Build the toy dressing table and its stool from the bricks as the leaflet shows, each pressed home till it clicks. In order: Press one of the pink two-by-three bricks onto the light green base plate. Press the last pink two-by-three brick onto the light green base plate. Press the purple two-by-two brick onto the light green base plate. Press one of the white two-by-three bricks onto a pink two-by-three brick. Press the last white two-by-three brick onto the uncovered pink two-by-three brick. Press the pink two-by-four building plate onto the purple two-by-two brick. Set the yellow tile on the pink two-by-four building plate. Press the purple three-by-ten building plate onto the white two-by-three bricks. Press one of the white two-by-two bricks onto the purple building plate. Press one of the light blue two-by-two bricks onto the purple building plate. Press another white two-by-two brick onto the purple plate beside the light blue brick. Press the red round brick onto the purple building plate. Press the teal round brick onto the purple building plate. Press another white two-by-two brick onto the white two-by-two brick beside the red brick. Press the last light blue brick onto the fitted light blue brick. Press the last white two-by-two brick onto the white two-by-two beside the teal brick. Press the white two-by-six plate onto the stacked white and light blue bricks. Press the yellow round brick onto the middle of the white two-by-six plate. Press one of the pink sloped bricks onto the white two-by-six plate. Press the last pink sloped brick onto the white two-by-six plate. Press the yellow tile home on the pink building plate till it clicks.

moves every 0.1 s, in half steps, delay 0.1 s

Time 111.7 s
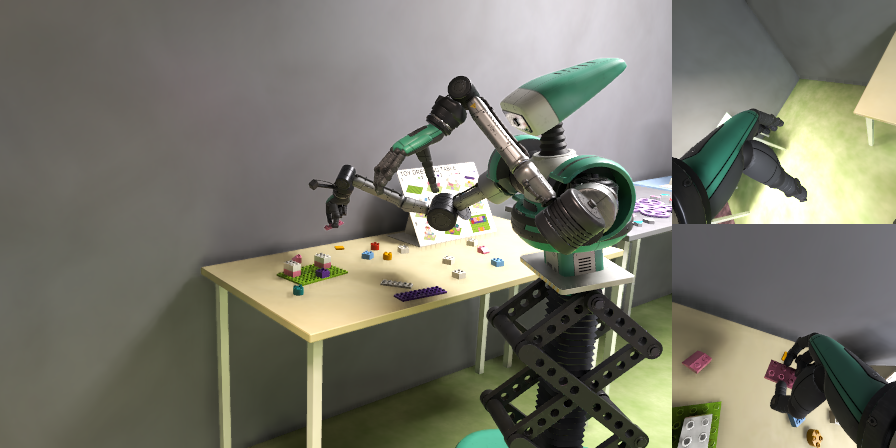C515 R498652790500600502473498596015t517526607i518567609m506545563r490543556l478542551e586629754 L539575586500600500600500509096t515512623i521394624m504394625r487393622l472396602e609583542

R482524387501470502500
R488524385501470502500
R488524385500470500500
R490528387498470501500
R490532391498472501500
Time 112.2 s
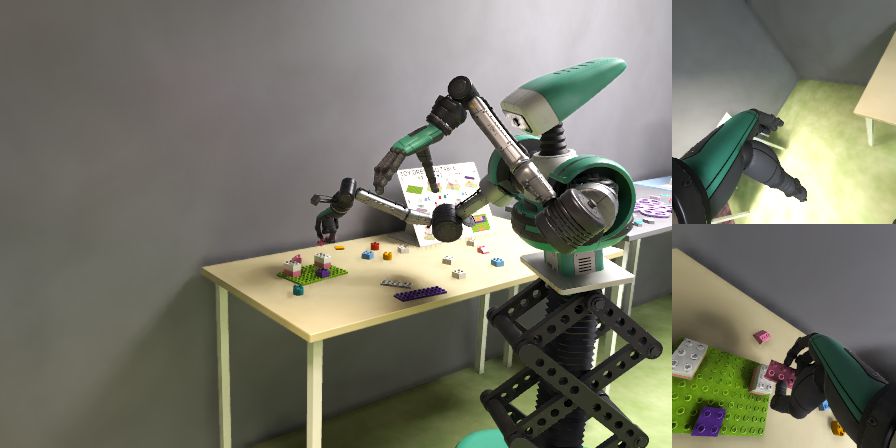C515 R493657762498600503449497586015t517526607i518567609m506545563r490543556l478542551e589636747 L539575586501600500600500509096t515512623i521394624m504394625r487393622l472396602e609583542

R492536406500474500500
R494540424500478500500
R496542455500486500500
R498538482498492501500
R499526498
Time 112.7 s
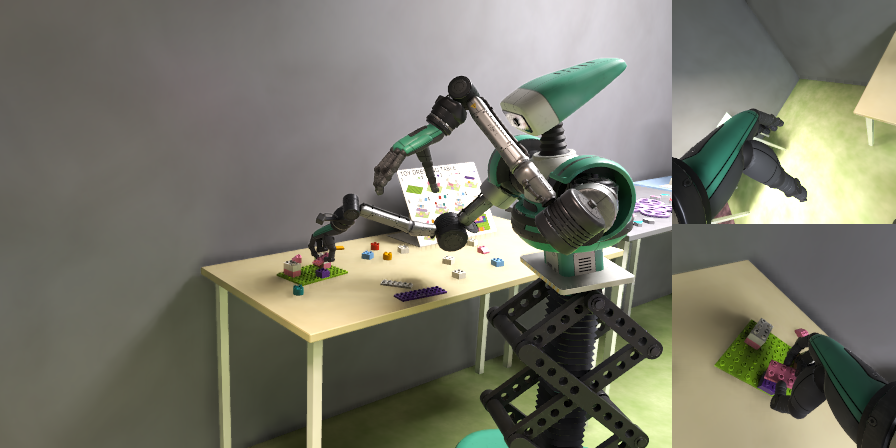C515 R491666740498600502432497573015t517526607i518567609m506545563r490543556l478542551e590641740 L539575586500600500600500509096t515512623i521394624m504394625r487393622l472396602e609583542

R500516500
hold
hold
hold
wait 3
R501500502494502509500
